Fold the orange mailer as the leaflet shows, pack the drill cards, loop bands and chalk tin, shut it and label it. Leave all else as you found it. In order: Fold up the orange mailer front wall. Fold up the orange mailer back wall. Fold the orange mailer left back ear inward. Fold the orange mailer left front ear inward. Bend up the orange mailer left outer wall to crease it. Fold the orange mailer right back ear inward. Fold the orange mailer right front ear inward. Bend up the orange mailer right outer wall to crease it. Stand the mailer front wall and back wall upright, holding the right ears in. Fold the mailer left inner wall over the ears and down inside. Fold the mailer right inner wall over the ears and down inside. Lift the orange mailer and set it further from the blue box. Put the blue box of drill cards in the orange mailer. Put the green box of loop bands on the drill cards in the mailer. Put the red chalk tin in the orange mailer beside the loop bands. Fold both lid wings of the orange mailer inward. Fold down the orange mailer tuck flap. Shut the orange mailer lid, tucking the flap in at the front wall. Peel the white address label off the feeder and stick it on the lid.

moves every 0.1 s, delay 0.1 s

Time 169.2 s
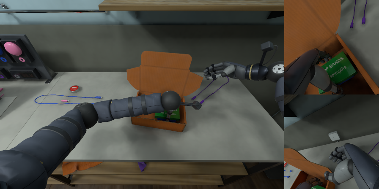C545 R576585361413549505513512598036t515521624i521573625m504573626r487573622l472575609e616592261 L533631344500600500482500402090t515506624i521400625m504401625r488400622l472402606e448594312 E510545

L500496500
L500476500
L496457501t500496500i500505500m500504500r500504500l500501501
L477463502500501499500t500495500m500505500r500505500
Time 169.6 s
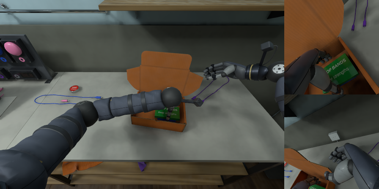C545 R576585361413549505513512598036t515521624i521573625m504573626r487573622l472575609e616592261 L533624344500600500482500402090t515506624i521401625m504401625r488400622l472401605e449592313 E510545

L457479503500502499500t499499500i500501500m499500500l500504502e457492503
L446488505501502499500t500494501i500503501m500502500e446493499
L445489506501502499500t500498500i500502500m500501500
L447492506501503499500t500493500i500504500m500503500
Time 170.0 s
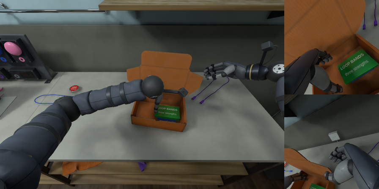C545 R576585361413549505513512598036t515521624i521573625m504573626r487573622l472575609e616591261 L515614346502600502479502402080t515500625i521406626m504405625r488405622l473404607e434588314 E510545

L447494507501503498500t500490500i500505500m500503500
L447498509501502498500t500503500i500498500m500500499
L447502512501501498500m500499500
L448507516501501499500t500507499e453490474
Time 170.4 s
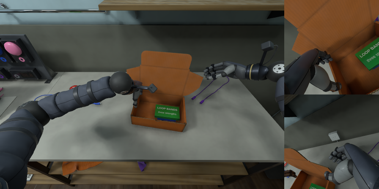C545 R576585361413549505513512598036t515521624i521573625m504573626r487573622l472575609e616592261 L492612350505600503476504403074t515496625i521408626m504407625r488405622l472404607e410586307 E510545

L451511520502502499500e458488474
L455515525502501498500
L458518528501501498500
L461519533501500499500
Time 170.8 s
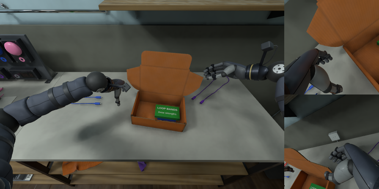C545 R576585361413549505513512598036t515521624i521573625m504573626r487573622l472575609e616592261 L472618360508600505474507404080t515501624i521406626m504406625r488405622l472404607e392582296 E510545

L464519537502500499500
L466518539
L467515539500499500500
L465512538
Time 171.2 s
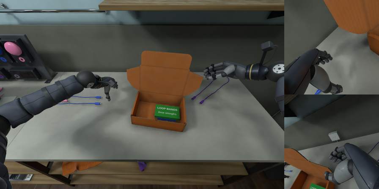C545 R576585361413549505513512598036t515521624i521573625m504573626r487573622l472575609e616592261 L456626376509599506474509404080t515501624i521406626m504406625r488405622l472404607e387581292 E510545

L462509536499498501500
L457505531499497502500
L453502525499498502500
L450500518498498502500e497491501
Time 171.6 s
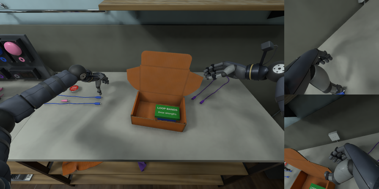C545 R576585361413549505513512598036t515521624i521573625m504573626r487573622l472575609e616592261 L438629391507600505477506403080t515501624i521406626m504406625r488405622l472404607e389581295 E510545

L448497513498498502500e495489500
L447494507498498502500
L447493503499498503500
L448492501499498503500
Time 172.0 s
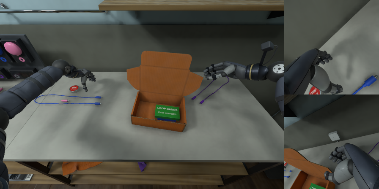C545 R576585361413549505513512598036t515521624i521573625m504573626r487573622l472575609e616592261 L416628396504600501479502402080t515501624i521406626m504406625r488405622l472404607e388577295 E510545

L449491499499498502500
L455491498499499502500
L464492498499499502500
L480495499
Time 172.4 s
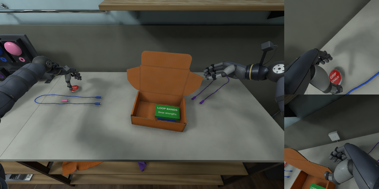C545 R576585361413549505513512598036t515521624i521573625m504573626r487573622l472575609e616592261 L395624395501600500481500402080t515501624i521406626m504406625r488405622l472404607e385574293 E510545

L493498500
hold
hold
L501515501
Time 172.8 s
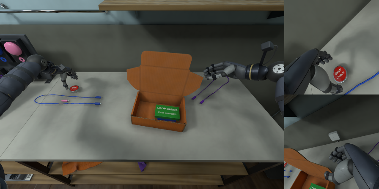C545 R576585361413549505513512598036t515521624i521573625m504573626r487573622l472575609e616592261 L391623395501600500482500402080t515501624i521406626m504406625r488405622l472404607e385573293 E510545

L502529501
L501531500
L500524500
L500513500
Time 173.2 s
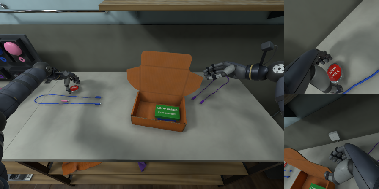C545 R576585361413549505513512598036t515521624i521573625m504573626r487573622l472575609e616592261 L392634395500600500482500402080t515501624i521406626m504406625r488405622l472404607e387577293 E510545

hold
hold
Lt500495500i500503500m500504500r500504500l500504501
Lt500494500i500504500m500505500r500505500l500504502
Lt500494500m500505500r500505500
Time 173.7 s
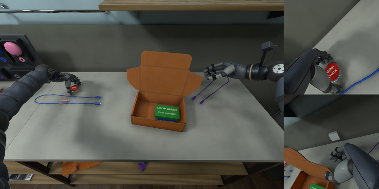C545 R576585361413549505513512598036t515521624i521573625m504573626r487573622l472575609e616592261 L392636396500600500482500402078t515500624i521407626m504407625r488406622l473406607e387578294 E510545

Lt500494500i500504500m500505500r500505500l500509501
Lt500495500i500504500m500505500r500505500l500507501
Lt500495500i500504500m500505500r500505500l500506500
Lt499495500i500504500m500505500r500505500l500505500
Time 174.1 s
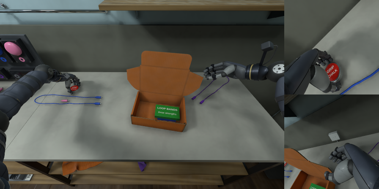C545 R576585361413549505513512598036t515521624i521573625m504573626r487573622l472575609e616592261 L392636396500600500482500402064t516492624i521412626m504414625r488413622l473415609e387578294 E510545

Lt499495500i500504500m500505500r500505500l500505500
Lt500496500i500504500m500505500r500505500l500505500
Lt500501500i500504500m500500499r500505500l500505500
Li500505500m500499500r500505500l500505500
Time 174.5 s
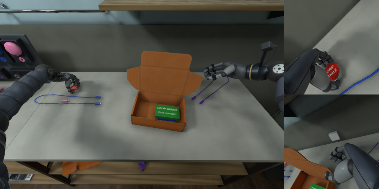C545 R576585361413549505513512598036t515521624i521573625m504573626r487573622l472575609e616592261 L392636396500600500482500402056t515488624i521417626m504418626r488419622l473421609e387578294 E510545

Lr500505500l500505500
Lt500495500i500501500m500501500r500501500l500497500
Lt501489500i500502500m500503500
Lt501485499i500505499m500504499
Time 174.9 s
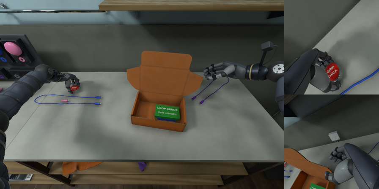C545 R576585361413549505513512598036t515521624i521573625m504573626r487573622l472575609e616592261 L392636396500600500482500402057t515490624i521420626m504417625r488425622l473426609e387578294 E510545

Li500507499
Lt501487498i500509499m500506499r500501500l500501500
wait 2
L500483500
L504469499
